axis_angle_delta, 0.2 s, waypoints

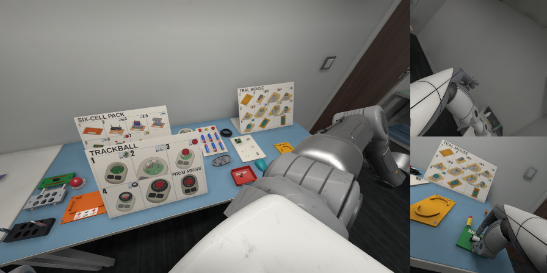R -56 -869 29, 33 1 -94, 72 -65 24, 9, tips 16 32 134, 16 69 136, 7 47 80, -11 43 71. L 458 414 513, 91 42 -9, 42 -91 0, 104, tips 9 10 133, 25 -112 135, 6 -113 135, -11 -113 131. Base. Head -46 43. Camera 110 -62 639, 51 -52 -69, -72 -70 0

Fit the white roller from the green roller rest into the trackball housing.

right position: 0.0 0.0 0.0; gripper: 0.7; thumb: 0.0 0.3 0.0; index: 0.0 -0.3 0.0; middle: 0.0 0.0 0.0; ring: 0.0 0.0 0.0
left position: 0.0 0.0 0.0; rotation: -0.62 -0.78 0.10 0.1; thumb: 0.0 0.0 0.0
head: 0.1 0.0
